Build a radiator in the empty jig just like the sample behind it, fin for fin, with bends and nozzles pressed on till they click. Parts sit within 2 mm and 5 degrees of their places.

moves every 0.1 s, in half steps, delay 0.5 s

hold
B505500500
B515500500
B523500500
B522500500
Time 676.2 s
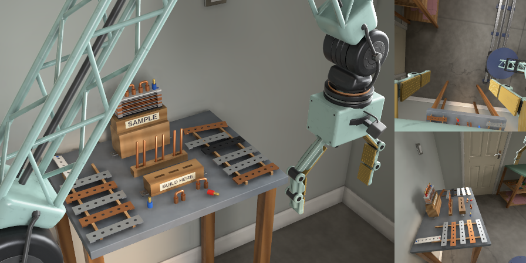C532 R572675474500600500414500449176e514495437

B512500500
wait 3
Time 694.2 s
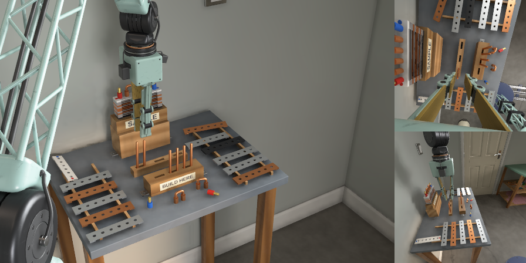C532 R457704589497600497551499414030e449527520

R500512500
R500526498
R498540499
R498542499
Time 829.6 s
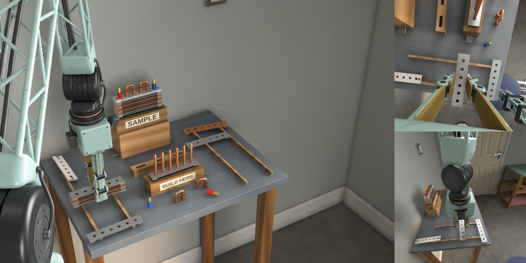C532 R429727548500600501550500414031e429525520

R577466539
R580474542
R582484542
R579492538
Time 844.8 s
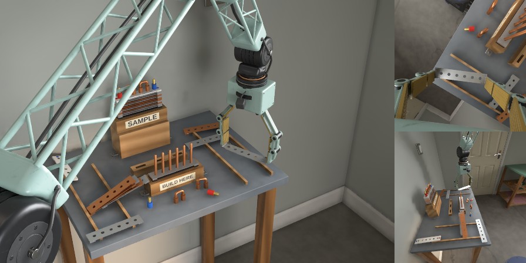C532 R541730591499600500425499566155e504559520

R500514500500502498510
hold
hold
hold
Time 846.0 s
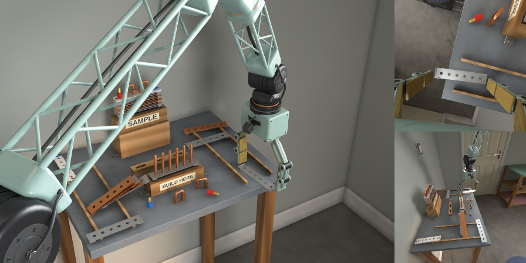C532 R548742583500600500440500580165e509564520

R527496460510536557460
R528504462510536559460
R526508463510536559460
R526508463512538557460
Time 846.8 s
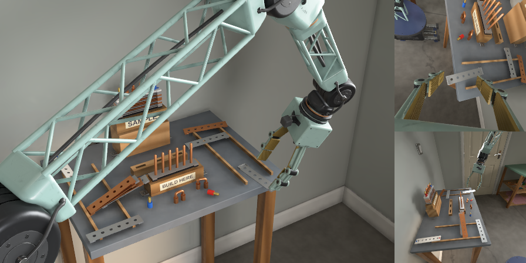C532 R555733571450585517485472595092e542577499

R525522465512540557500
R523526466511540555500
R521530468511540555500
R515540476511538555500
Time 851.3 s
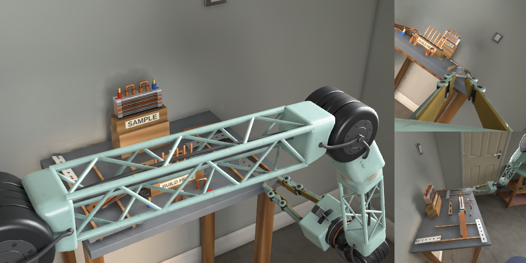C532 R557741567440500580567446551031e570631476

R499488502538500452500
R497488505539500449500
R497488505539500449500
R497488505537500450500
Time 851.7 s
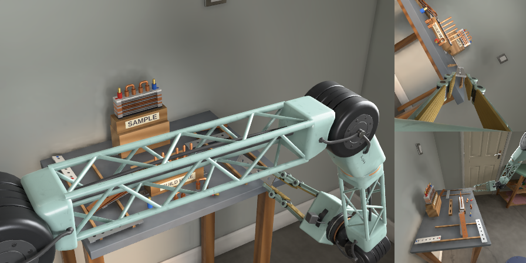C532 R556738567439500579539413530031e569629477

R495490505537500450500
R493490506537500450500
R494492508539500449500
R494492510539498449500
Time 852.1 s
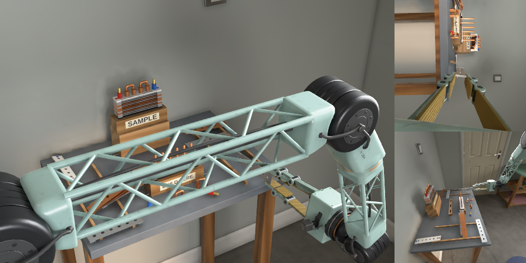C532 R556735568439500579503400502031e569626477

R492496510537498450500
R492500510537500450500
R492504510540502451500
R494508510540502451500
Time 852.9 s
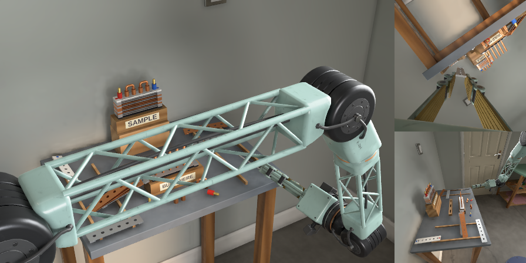C532 R553733571439500579436441451031e567624480

R497516505514500482500
R497512503506500492500
R497508503
R500504502500502498500
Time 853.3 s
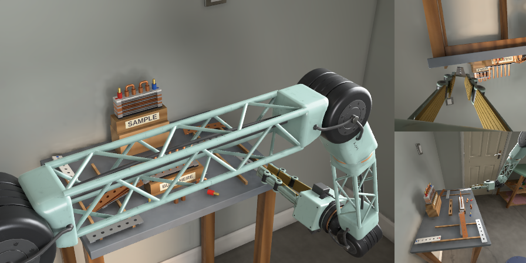C532 R552735573439500579422484440031e566626481

hold
hold
hold
R500510500
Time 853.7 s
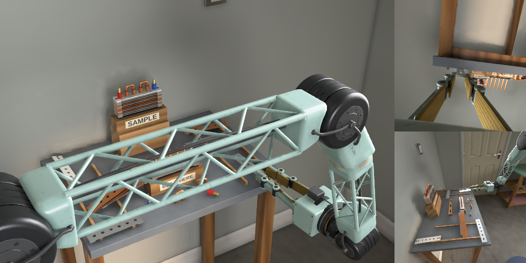C532 R551738573439499579421500439031e566629482

R498518500
R500518500
R500512500500500500513
R500506500500500500500
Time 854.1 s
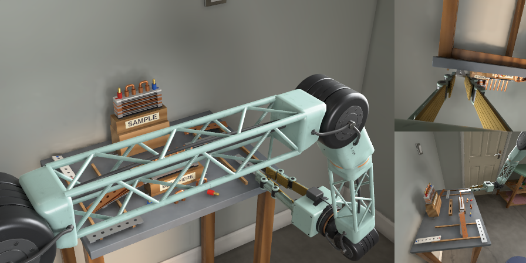C532 R552738574440500580420500440031e566628482

hold
hold
R500498500
R500488498498500499500
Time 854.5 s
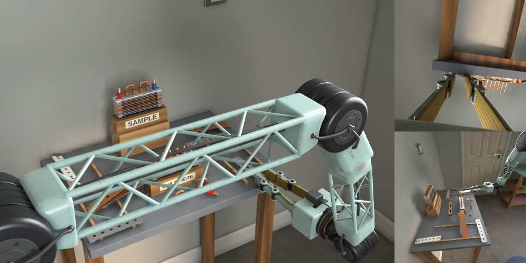C532 R551741574439500579421500439031e566632482

R498476500492500494500
R497472505480500486500
R496474507470500478500
R494474508463498474500
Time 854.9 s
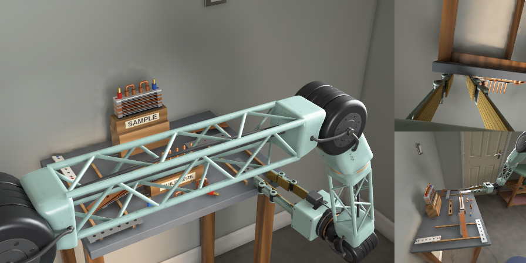C532 R551742574439500579421500439044e566632482

R491478513460496471500
R488480517457496467500
R486484518453498466500
R484484520450498465500
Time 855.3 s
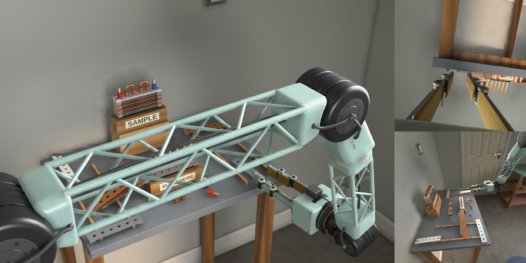C532 R551737574441511580420500440044e565615483

R485486522447498461500
R485488522445498462500
R483488523447498461500
R487494524455500466500
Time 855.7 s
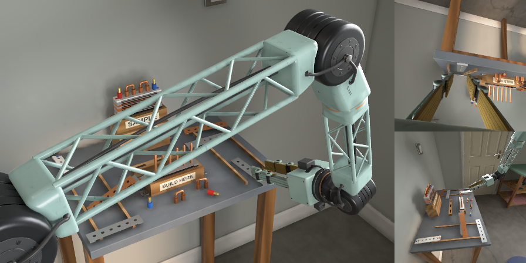C532 R549733577446543572420500440044e554585488

R489496521464500472500
R490498517467500475500
R489500515467500475500
R488502517469500475500
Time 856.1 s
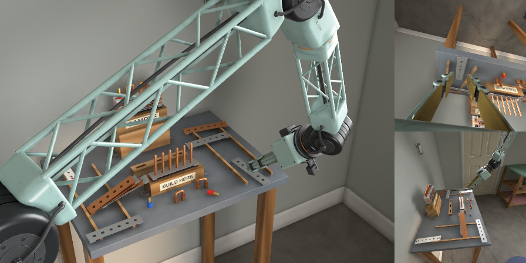C532 R545730581461577551420499440044e534561499

R490506519470500476500
R490510517470500476500
R493512514472500478500
R496518509476500479500
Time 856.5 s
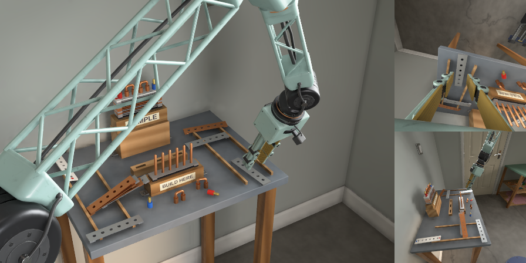C532 R543730585476593530420499440044e519554508

R501520504484500483500
R499516502491500490500
R500508500
R500504500
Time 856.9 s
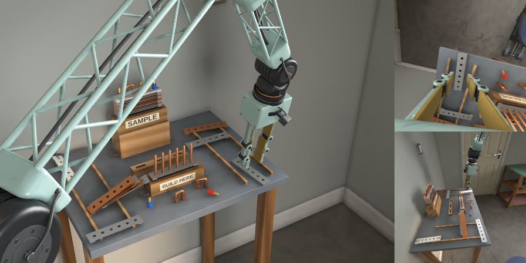C532 R541731588491599510420499440044e507557517

hold
hold
hold
R500510500
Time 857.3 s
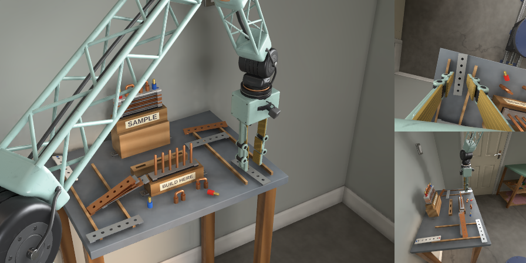C532 R540734589499600500420500441044e503560522

R502518500
R502522500
R500520498
R500514498
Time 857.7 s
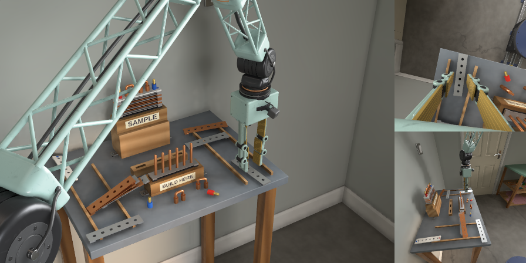C532 R540734589500600500420500440044e503560522

R500508500500500500478
hold
hold
hold
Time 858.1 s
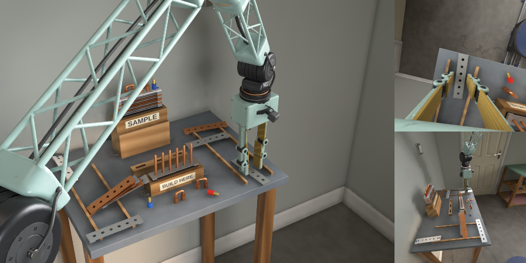C532 R541739589500600500420500441044e504563523

hold
hold
R500498500
R500484500500498500500
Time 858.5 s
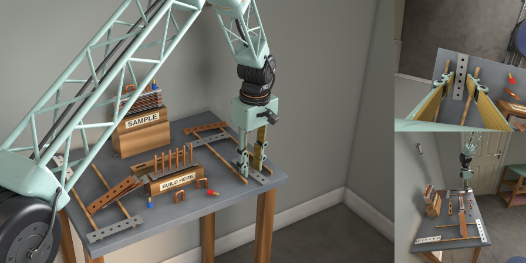C532 R541740589500600500420500441032e504564523

R496466501500494500500
R481440505500480500500
R464426511498466500500
R444420514498456500500
R429428511496450501500
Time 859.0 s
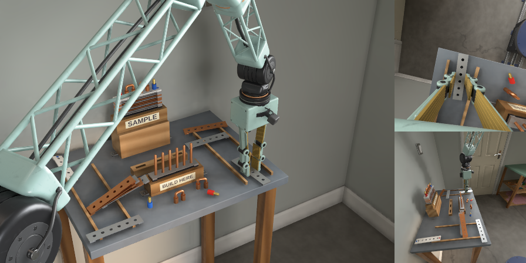C532 R541739589500600500420500440031e503563523

R419436505496444501500
R416438502498442500500
R413442496499442502500
R410446487497442503500
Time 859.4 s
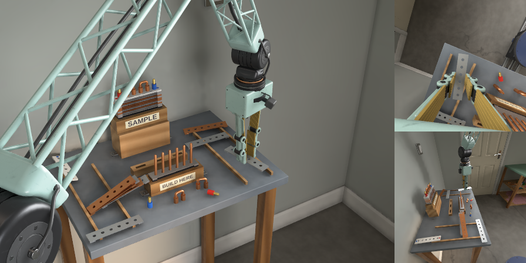C532 R533724591500600501436501423031e496551520

R410452478497442503500
R411456472497442503500
R411462464497444503500
R413472455497446503500
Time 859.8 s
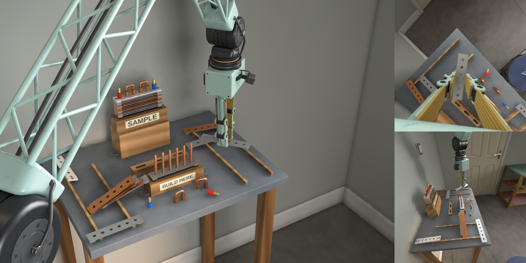C532 R515710591502600501474501404031e483538518

R419492447497450503500
R432512449497456503500
R457530465497470505500
R482534484497482505500
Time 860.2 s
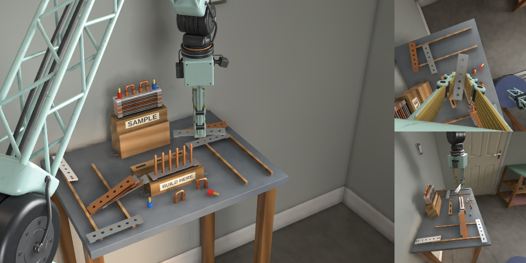C532 R496700585502600501517501401031e470525513

R497528495497492503500
R502514500
R502504500
hold
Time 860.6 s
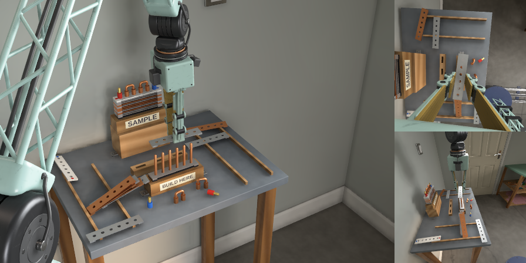C532 R481702575501600501547500412031e463520510

hold
hold
R500512500501500498500
R500526500501500494500
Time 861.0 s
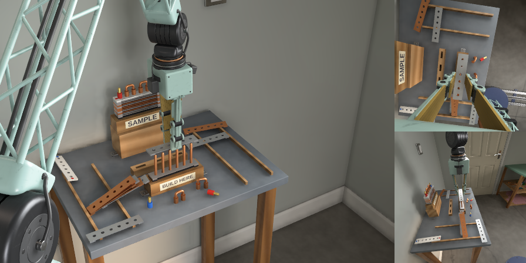C532 R481705575500600499550499414031e463522513

R500536500
R498542500
R498556500
R498570499500500500500
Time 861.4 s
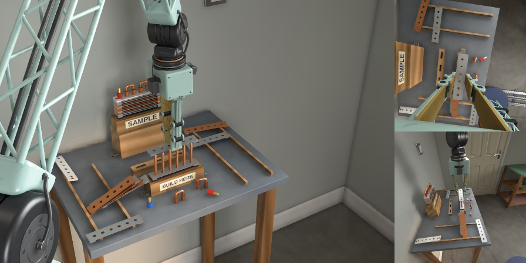C532 R481706575501600500550500414031e463523513

R498562499
R498540500
R500516500
hold
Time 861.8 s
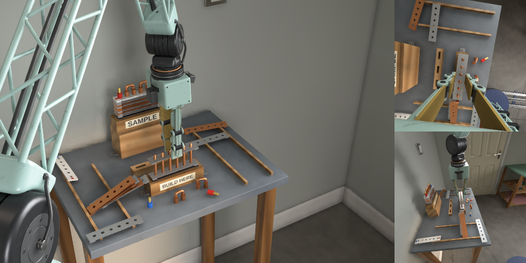C532 R481716575503600499550498414031e464529518

hold
hold
R500502498500500500513
hold
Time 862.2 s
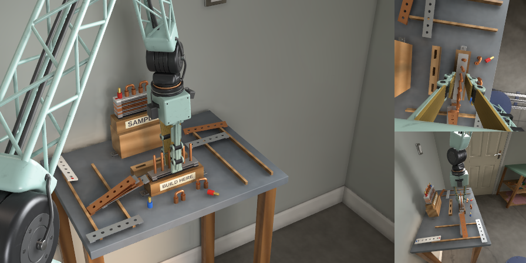C532 R481726575503600499550498414031e465536523

hold
R500500500
hold
hold
R500492500
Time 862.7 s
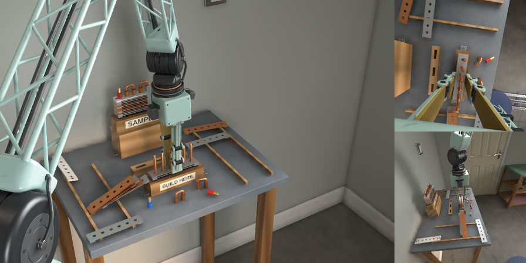C532 R481726575502600499550498414031e465536523

R498478500
R486466493499500494500
R462464478495500487500
R441470469495500481500
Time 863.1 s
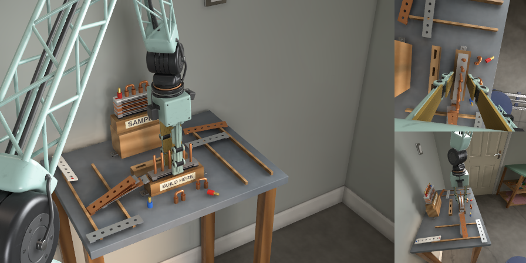C532 R481726574503600499550498414044e465536523

R434482466496498476500
R434492465498496476500
R441498467501496479500
R450500471504496485500
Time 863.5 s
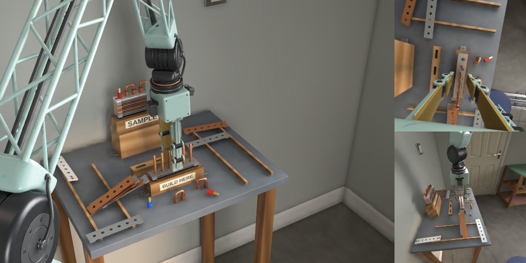C532 R479721573505600499550497414044e459531520

R455502476507494488500
R455502476510494489500
R457502477508494492500
R462506480508494498500
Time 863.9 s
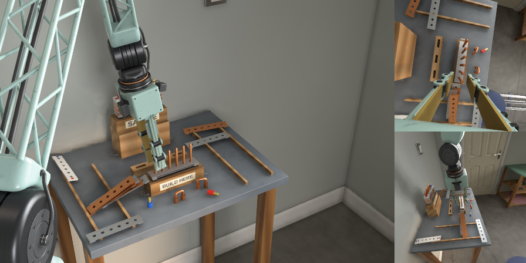C532 R465717566520598499551488414044e441526520

R465508482509494502500
R464508480509494502500
R464510480507494502500
R472518484505496505500
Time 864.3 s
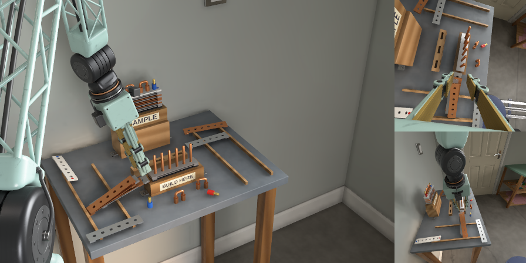C532 R455717560529595506553489416044e429524519

R481522488504496507500
R490520494
R498512499
hold
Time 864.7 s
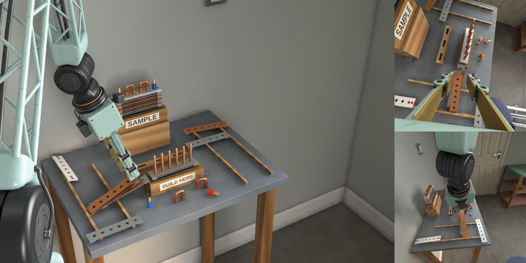C532 R447719556529595514557495418044e423524518

hold
hold
R502510501502500500500
R502518501
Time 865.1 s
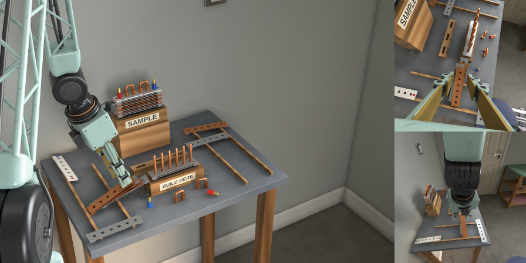C532 R443723554526595517559499419044e423526520

R503522503
R503518503502500500500
R503512503
R502506501
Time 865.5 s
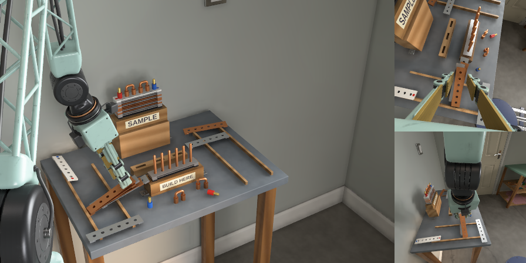C532 R443723555525595517559499419044e423527521

hold
R500502500
hold
R500500500500500500478
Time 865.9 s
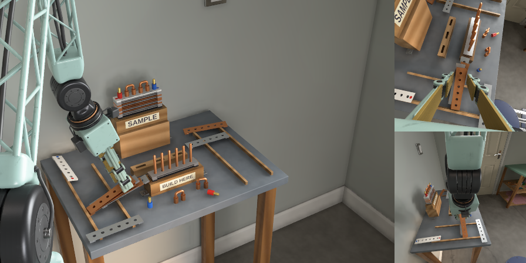C532 R444728555526595518559499419044e423531524

hold
hold
hold
hold
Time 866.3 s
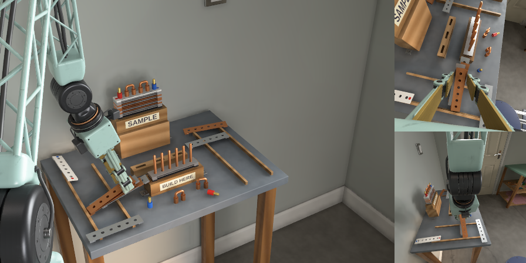C532 R444728555526595518559500419044e423531524

hold
R500498500
R500482500
R502466501500502498500
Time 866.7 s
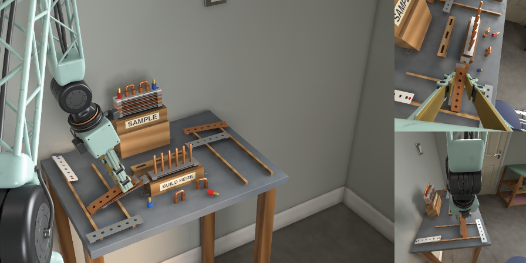C532 R444728555526595518559500419031e423531524

R509456504497504495500
R517454510496506491500
R521456509495508489500
R523454511495508489500
R528462514492506492500
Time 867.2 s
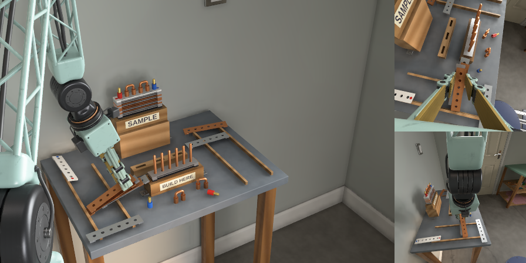C532 R445724555526595519559500419031e423528521

R533470517491508496500
R536474520489508498500
R536474520489508498500
R540474521490508500500
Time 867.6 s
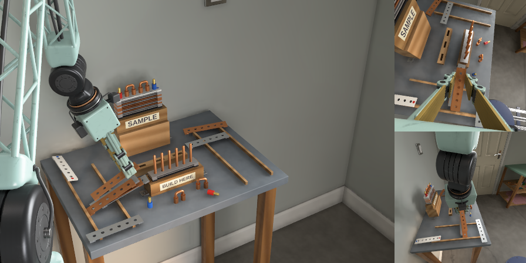C532 R449714558533593514554494416031e423521516

R547476526489506507500
R554476528489506513500
R559478531490506519500
R564478536495504524500
